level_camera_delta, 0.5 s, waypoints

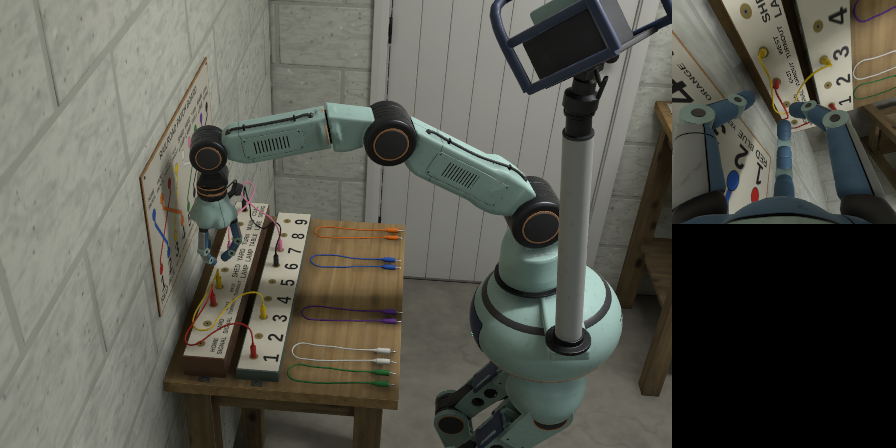R -233 1046 1372, 0 100 -2, 55 -2 -83, 34, tips 0 -45 147, 13 8 147, -13 8 147. Base. Camera 1239, 1 57 82, 100 -2 0

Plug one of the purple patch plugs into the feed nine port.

R621526512504586492501t500500500i500501500m500500500 B500500500
